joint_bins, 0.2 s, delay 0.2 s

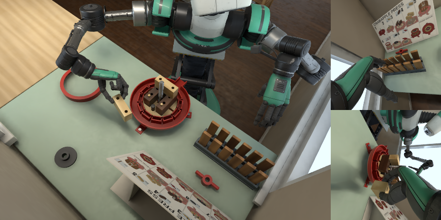R joints 106 74 -73 86 140 -90 -126, 533 -301 155, 51 43 -74, -66 75 -1, 27, tips 15 23 124, 24 64 126, 6 65 126, -10 43 56, -22 42 51. L joints 102 51 -45 110 72 -105 42, 531 202 240, 0 0 -100, -100 10 0, 96, tips 15 12 123, 21 -106 124, 4 -106 125, -13 -107 122, -28 -104 102. Torso joints 131. Base. Camera 975 -90 895, -50 -3 -87, -16 99 6

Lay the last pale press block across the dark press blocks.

133 119 128 139 135 127 132 32 128 128 128 128 128 128 128 128 128 128 128 128 128 128 128 129 127 128 128 128 127 128 255 128 128 128 128 128 128 128 128 128 128 128 128 128 128 128 127 128 128 128
